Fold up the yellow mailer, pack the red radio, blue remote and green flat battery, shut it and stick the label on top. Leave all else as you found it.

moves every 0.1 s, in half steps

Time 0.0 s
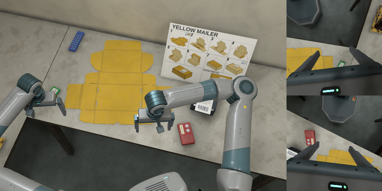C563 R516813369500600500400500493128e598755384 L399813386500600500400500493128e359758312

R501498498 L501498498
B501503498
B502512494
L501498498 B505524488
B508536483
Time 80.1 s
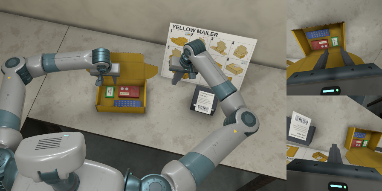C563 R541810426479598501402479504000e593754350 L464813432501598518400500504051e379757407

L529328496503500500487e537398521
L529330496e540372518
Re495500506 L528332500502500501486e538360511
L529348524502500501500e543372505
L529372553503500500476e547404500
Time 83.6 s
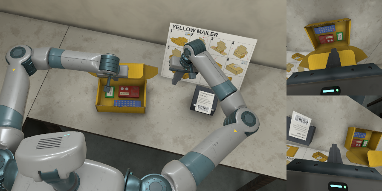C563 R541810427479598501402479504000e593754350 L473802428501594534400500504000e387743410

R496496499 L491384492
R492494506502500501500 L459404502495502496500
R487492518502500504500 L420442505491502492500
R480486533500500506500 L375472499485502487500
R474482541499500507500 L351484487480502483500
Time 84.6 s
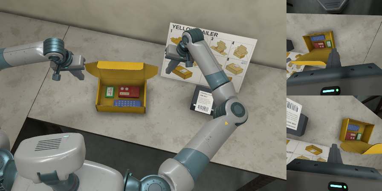C563 R533805440470595501405470504000e584754360 L435792423521597512402520506000e341741397

R476496522500500503500 L437574625476504482500
R478500513 L451566623482502485500
R482500506 L468556606486502488500
R483502501 L498540571494500492500
R484502500 L522526539495500496500
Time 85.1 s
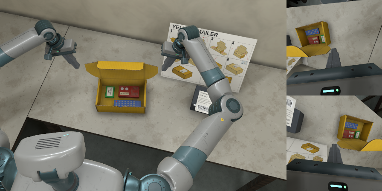C563 R529806443469595501405469504000e581754363 L427805446531595498405531504000e339750394

R487502500 L527512515
hold
hold
hold
hold
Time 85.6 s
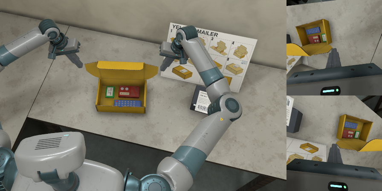C563 R527806443469595501405469504000e580754364 L430806447531595498405531504000e342751396

hold
hold
L501498498
R501498496
L503496497
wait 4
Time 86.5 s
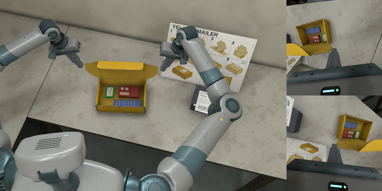C563 R528806443469595501405469504000e580754363 L430806447531595498405531504000e342751396

R491498495 L510498495
R484498491 L519498490
R481498482 L522498480e509496505
R483498473 L517498470
R485496462 L512498458
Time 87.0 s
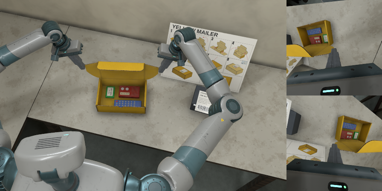C563 R525806440470595501405470504000e581754363 L433806444530595498405530504000e343750396

R480496452 L513498451
R471496447500506503500 L522496446501494498500
R463496448500512503500 L531496445501488498500
R451496453500516503500e513508485 L544496445500484497500
R444498458500520503500e506504492 L552498450500480497500
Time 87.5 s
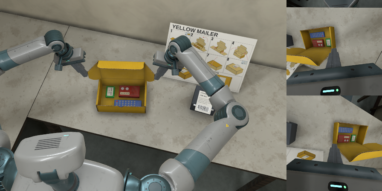C563 R519806430470595504405470511000e586756357 L438806433530595501405530497000e341751395

R436498467499522502500e496506502 L559498461498478499500
R431500476499522502500 L564500470498478499500
R428500489499518502500 L571500484498482499500
R435500500 L563502493
R487500500502506501500 L513500498500494500500
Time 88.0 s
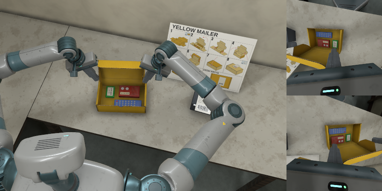C563 R505806426470595507408469523000e583758360 L451806429530595504406531485000e350752399

R548498496 L450500500
R596496492 L404496503
R606494495 L391494505501500498500
R590492508 L409492515
R565492526 L437492531e464488480
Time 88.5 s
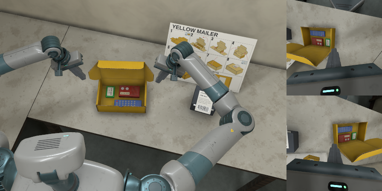C563 R523805427470595508408469524000e590757352 L434805431531595505406531484000e337752393

R526490556 L481490557e511486509
R490486580 L517486579
R457484579 L550484574
R441484560 L563484556
R451488530 L551486527
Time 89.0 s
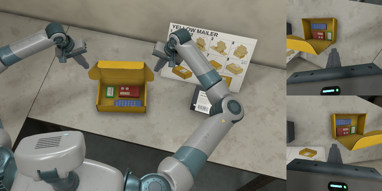C563 R519803441470595507408469524000e581755362 L439803445530595504406531484000e345749397

R471490510501500498500
hold
R497496497
hold
L501500498
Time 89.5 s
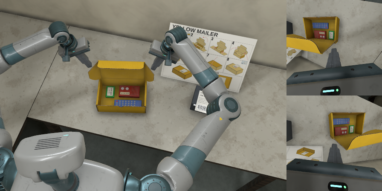C563 R516802442470595508408469524000e579754364 L441802445530595505406531484000e348749399

hold
R497498497 L504498498
R480498502e487494512 L521498500
R461498503 L541498498
R450498500 L550498493
